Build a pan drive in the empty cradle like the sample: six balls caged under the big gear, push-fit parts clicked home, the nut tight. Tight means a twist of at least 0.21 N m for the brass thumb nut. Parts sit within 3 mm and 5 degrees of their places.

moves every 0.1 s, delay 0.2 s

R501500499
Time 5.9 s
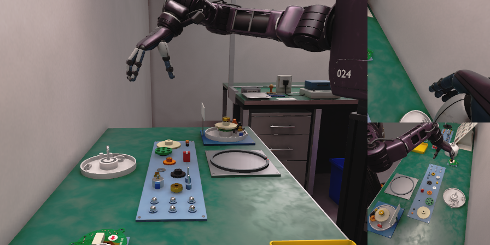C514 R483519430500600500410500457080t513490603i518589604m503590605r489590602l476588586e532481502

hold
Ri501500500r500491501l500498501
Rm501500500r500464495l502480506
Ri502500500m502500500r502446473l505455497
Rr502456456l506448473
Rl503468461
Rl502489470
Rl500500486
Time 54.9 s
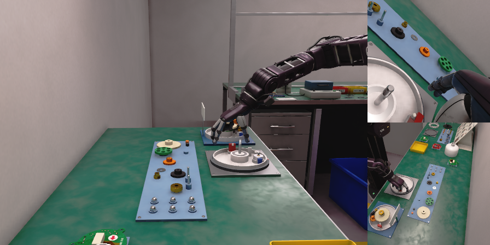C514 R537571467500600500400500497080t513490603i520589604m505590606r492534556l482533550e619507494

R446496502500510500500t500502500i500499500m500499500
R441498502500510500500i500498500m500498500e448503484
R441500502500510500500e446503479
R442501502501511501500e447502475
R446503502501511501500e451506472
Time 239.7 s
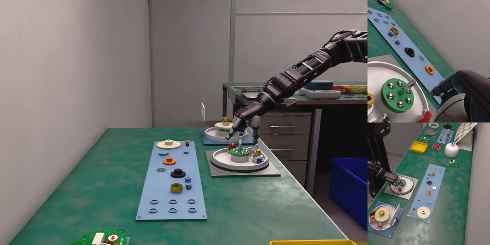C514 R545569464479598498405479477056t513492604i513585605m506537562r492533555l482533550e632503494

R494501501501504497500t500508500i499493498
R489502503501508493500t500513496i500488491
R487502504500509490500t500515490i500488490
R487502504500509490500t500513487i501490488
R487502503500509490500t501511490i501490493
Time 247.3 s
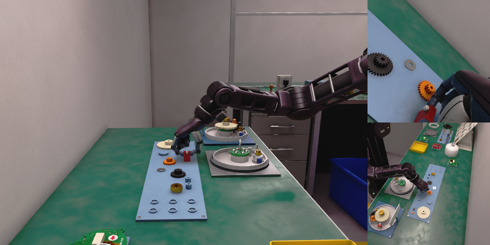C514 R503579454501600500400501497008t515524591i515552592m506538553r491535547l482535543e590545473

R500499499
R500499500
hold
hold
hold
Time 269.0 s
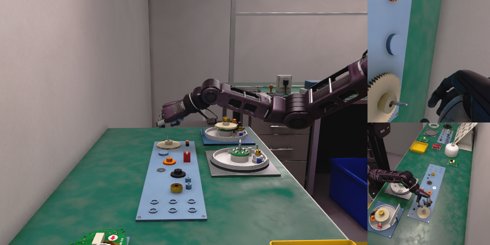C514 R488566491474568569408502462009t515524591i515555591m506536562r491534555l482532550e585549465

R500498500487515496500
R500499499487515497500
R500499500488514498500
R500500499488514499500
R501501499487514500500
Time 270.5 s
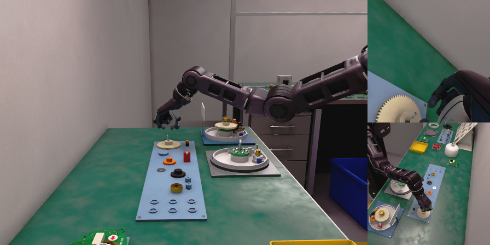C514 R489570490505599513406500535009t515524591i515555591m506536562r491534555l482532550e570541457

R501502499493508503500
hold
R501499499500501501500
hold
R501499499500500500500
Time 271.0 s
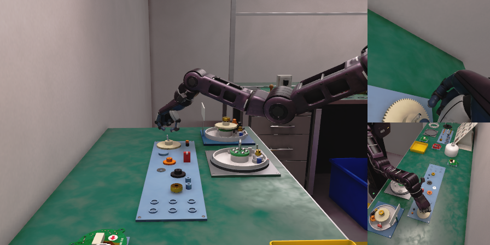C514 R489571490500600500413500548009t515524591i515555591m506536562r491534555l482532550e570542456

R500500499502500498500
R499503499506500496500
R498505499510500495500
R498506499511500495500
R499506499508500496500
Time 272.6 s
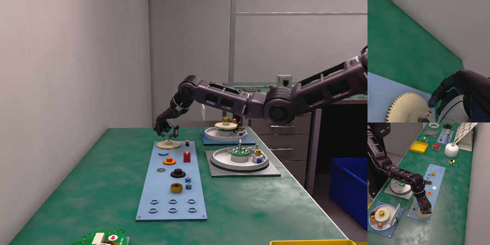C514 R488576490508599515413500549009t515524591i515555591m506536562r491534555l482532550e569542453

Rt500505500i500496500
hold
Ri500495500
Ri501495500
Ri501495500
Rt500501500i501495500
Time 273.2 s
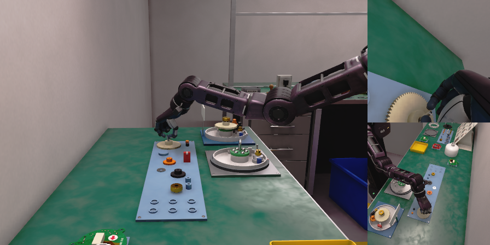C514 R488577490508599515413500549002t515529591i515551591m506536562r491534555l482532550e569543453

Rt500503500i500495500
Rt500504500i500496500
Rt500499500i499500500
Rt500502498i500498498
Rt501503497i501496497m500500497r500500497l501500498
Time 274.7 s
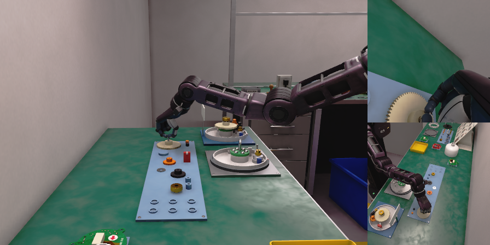C514 R488576490508599515413500549000t514531590i516544591m506537555r492534550l482532546e569543453

R500487497
R500487497498500501500
R500487498494500503500
R500489498491500505500
R500490499489500506500
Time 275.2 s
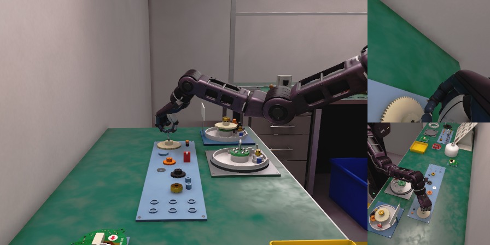C514 R488571489507599513413500549000t514531590i516544591m506538554r492535549l482533545e568542454

R501494498491500505500
R501496499
hold
hold
hold
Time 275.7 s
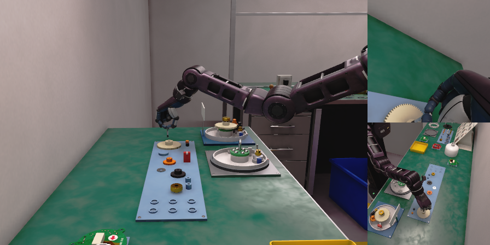C514 R488568489500600500413500549000t514531590i516544591m506538554r492535549l482533545e569541455

R507496496501498500500
R515492492501497500500
R524490490501495501500e526515519
R530492488501494501500e540507539
R538496484501493501500e551500549
R545499480500492500500e554495545
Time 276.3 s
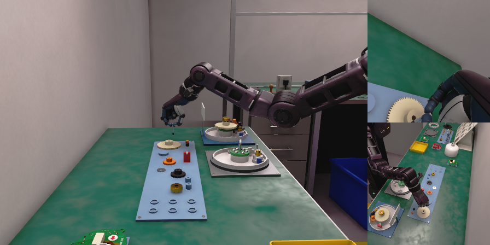C514 R494565486499600501411498545000t514531590i516544591m506538554r492535549l482533545e574545458

R548499477500490500500e554490540
R549498476500490500500e554482538
R550499477500490500500e553472537
R550499478500490500500e551462534
R550500478500490501500e549458528
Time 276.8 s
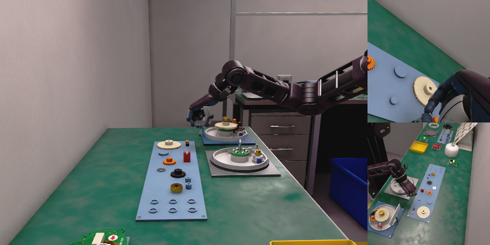C514 R516565476497600503405496531000t514531590i516544591m506538554r492535549l482533545e600542479

R549500479499490501500
R548501479499490500500
R546501480500491500500
R538502482500492501500
R528504486500494500500
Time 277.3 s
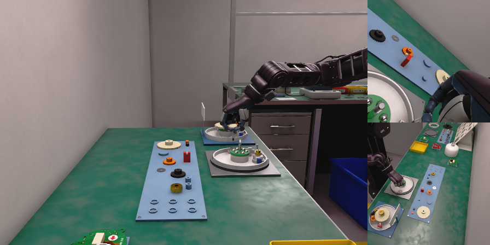C514 R540565466495600503401495514000t514531590i516544591m506538554r492535549l482533545e624523492

R516505491500496500500
hold
hold
hold
hold
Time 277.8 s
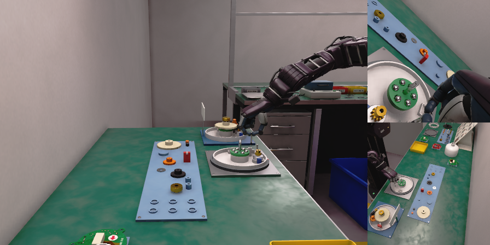C514 R551567461494600504400494507000t514531590i516544591m506538554r492535549l482533545e631508494

hold
R499500500
R498500500
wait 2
R500500499
hold
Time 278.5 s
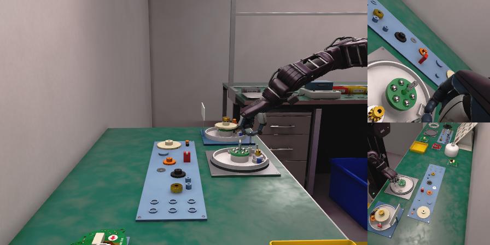C514 R550567461494600503400494507000t514531590i516544591m506538554r492535549l482533545e631508494

R500501499
R500502498
R499503498
R499503498
R500502499
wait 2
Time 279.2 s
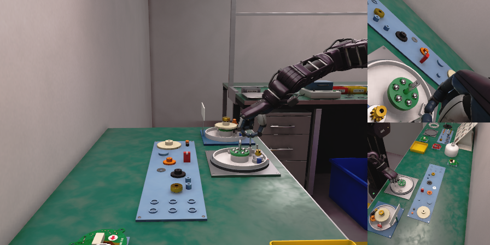C514 R550568461494600503400494507000t514531590i516544591m506538554r492535549l482533545e631509494

R499500499
hold
hold
hold
hold
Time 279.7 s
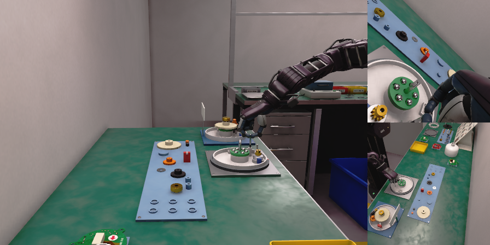C514 R550568461494600503400494507000t514531590i516544591m506538554r492535549l482533545e631510494

R500500500
hold
R500501499
R499502499
R499502499
R500503499
R500503499
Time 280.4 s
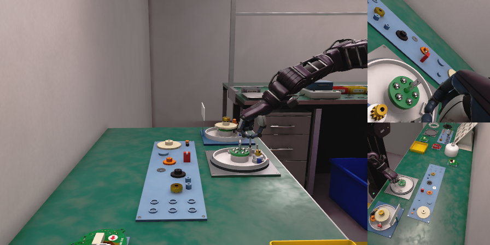C514 R550569461494600503400494507000t514531590i516544591m506538554r492535549l482533545e631510494

hold
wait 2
R500501499
R500503499
R500505499
R500506499t502504498r500501499l500501499
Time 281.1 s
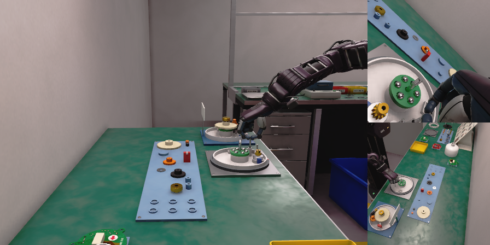C514 R550570461494600504400494507000t514531590i516544591m506538554r492535549l482533545e631511494

R500506499
R499506499
R499505499
hold
R500499499
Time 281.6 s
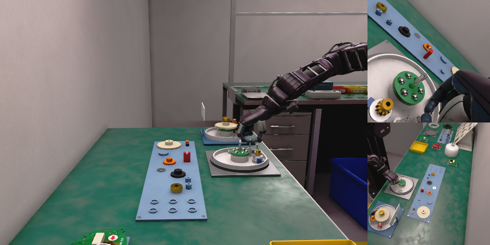C514 R550573461494600503400494507000t515531590i516544591m506538554r492536548l482534544e631513493

hold
hold
hold
hold
hold
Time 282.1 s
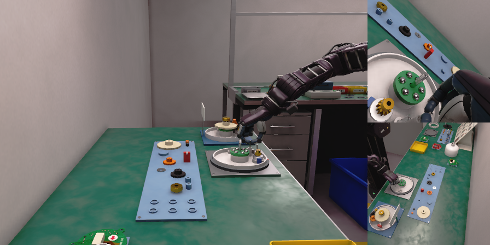C514 R550573461494600503400494507000t516531590i516544591m506538554r492536548l482534544e631513493

Rt500502499i500498499
Rt500501500i500499500
Rt500498500i500502500
Rt500496500i500504500
Rt500494500i499508500m500500501r500500501l500500501
Ri499507500m500499504l500500502
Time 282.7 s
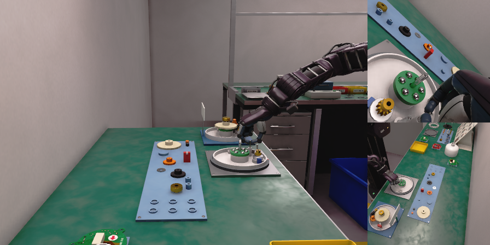C514 R550573461494600503400494507000t516530590i516545591m506538554r492536548l482534544e631513493

Rt499498500m500499506r500499505l500499502
Rt499500500m499499506l501498503
Rm499500504l501498503
Rm500500503r500500502
Rr500500502
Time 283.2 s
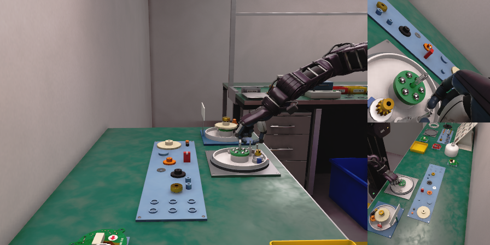C514 R550573461494600503400494507007t515525590i515553591m506536559r492535552l482533546e631513493

Rm500500501l500500501
hold
Rr500500501
R500493499l500501501
R499484499r500499501
R495475498
R488470497t499497500i499504500l500500501
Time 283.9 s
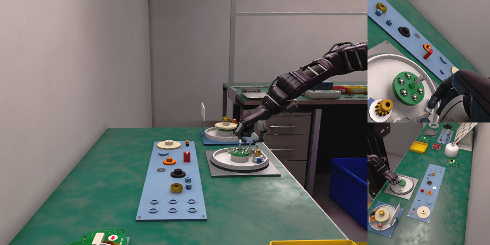C514 R550571461494600504400494507007t515525590i515553591m505536562r492534555l482532549e631512494

R473477496499499499500t499492501i499508500
R456489493499498498500
R446500490499496497500t500495500
R443504489499496498500e444537481
R445506489499496498500e447513484
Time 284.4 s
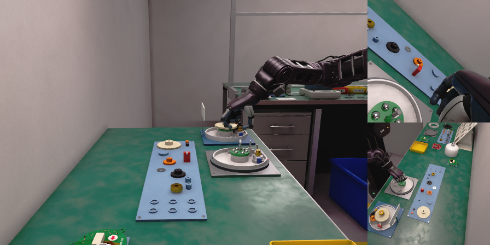C514 R537562460496600502400495505017t514518591i514560591m505536562r492533556l482533550e624524492

R446508490500497499500e450506483
R450512491500497499500
R455516493500498499500
R468519495500498499500
R481519497
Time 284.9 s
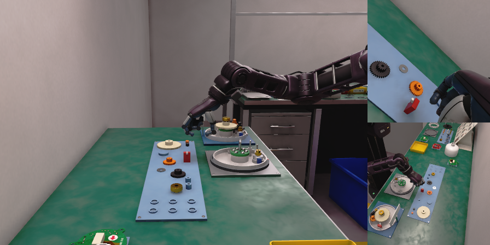C514 R511566455500600500400500498018t514517590i514561591m505536562r492533556l482533550e597535482

R492513499
R498505500500500501500
hold
R501500500
hold
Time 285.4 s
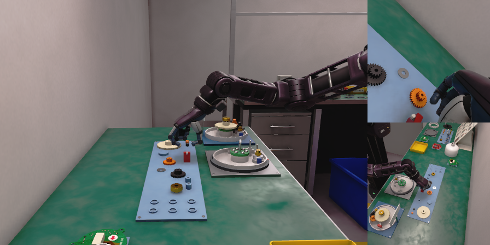C514 R503572454500600500400500496018t514517590i514561591m505536562r492533556l482533550e589538476

hold
hold
R501499499
R502499499
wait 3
R500506498500501500500
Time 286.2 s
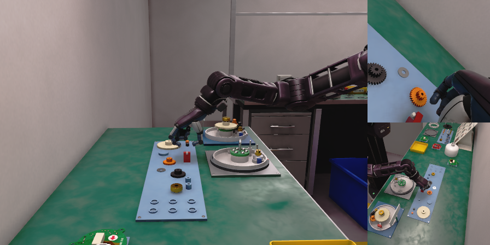C514 R503572454500600500400500497018t514517590i514561591m505536562r492533556l482533550e590538476

R500512498501502500500
R500516498501502500500
R500514499
R500511499
R501507499500500500500
hold
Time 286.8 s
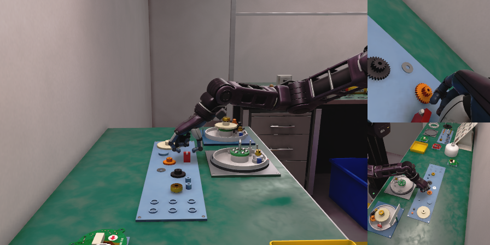C514 R503577454500600500400500499018t514517590i514561591m505536562r492533556l482533550e590541475

hold
hold
Rt500505500i500495500
hold
hold
Ri500495500
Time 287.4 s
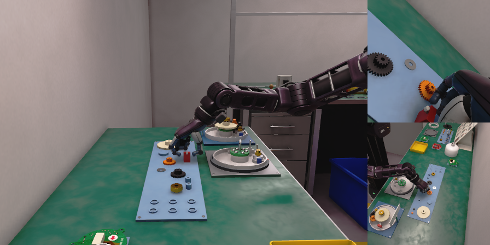C514 R503579454500600500400500499017t514518590i514560591m505536562r492533556l482533550e590542475

Rt500501500
Rt500498500i500495500
Rt500497500i501495500
Rt500501499i500499499
Rt501505498i501498498m500500499r500500498l500500499
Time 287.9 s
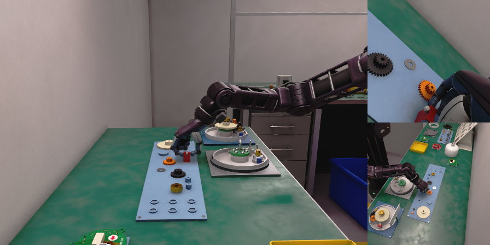C514 R503579454500600500400500499010t514522591i515553592m505536562r492533556l482533550e590541475

Rt501508498i501497498m500500497l501500498
Rt501505499i501496498r500500497
Rt500505499i500494498m500500497l501501498
Rm500500497r500500498l501500498
Rr500500498
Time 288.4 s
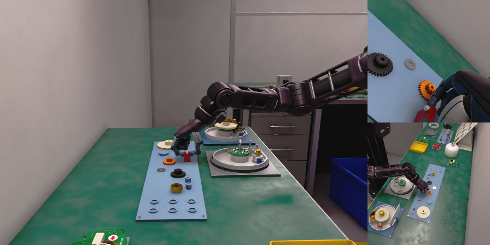C514 R503579454500600500400500499008t515524590i515552591m505536560r492533554l482533549e590541475

Ri501493497m500500497r500500498l500500498
R501499500
R504493501m500500497r500500498l500500498
R510486503
R523483508
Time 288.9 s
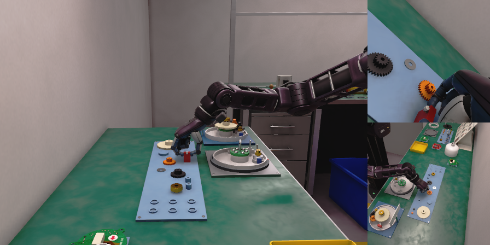C514 R503579454500600500400500499008t514524591i515552592m505536555r492533551l482533546e590541475

R537486513m500501499r500501498l500501499
R548491517
R552494519501500500500
R551497519
R547500517r499501499l500501499
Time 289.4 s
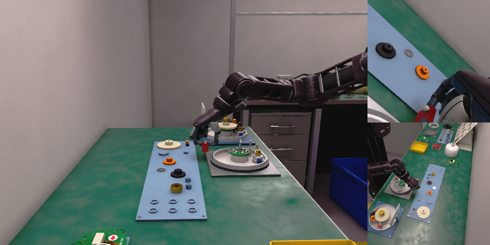C514 R522573461500600501400500499008t514524591i515552592m505537553r492534548l482534544e608534486

R535503512
R523505508
R511504504
hold
R500500499
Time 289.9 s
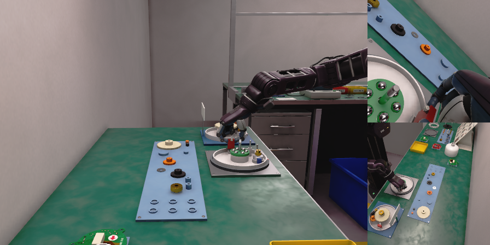C514 R538574467500600501400500499008t514524591i515552592m505537553r491535547l482535543e623523492

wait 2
R501500499
R501502499
R501503499500499500500
R500504499
R500505500
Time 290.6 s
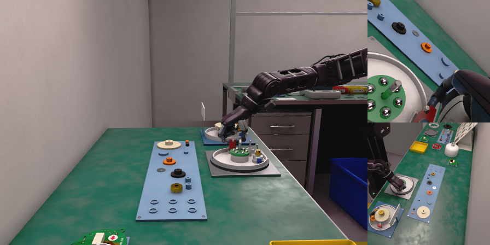C514 R538574467500600501400500499008t514524591i515552592m505537553r491535547l482535543e624523492

R500505499
R500505499
R500506499
R500504499
R500502499
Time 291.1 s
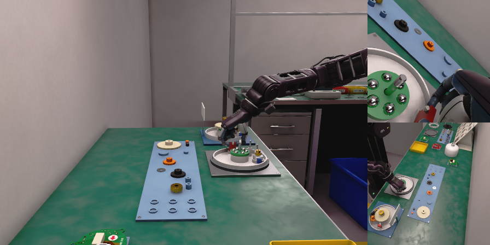C514 R538577467500600501400500498008t515524591i515552592m505537553r491535547l482535543e624524492

R500499499
hold
hold
R500500499
hold
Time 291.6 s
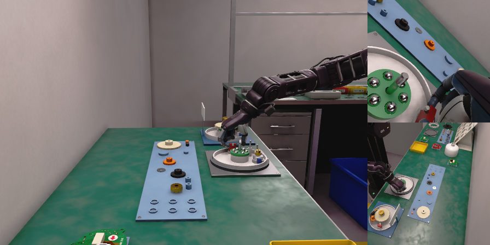C514 R538577467500600501400500498008t515524591i515552592m505537553r491535547l482535543e624524492

hold
Rt500503499i501497499r500501500
Rt500500501i500499500r500500499
Rt500498500i500502500r500499500
Rt499495501i499504500r500499500
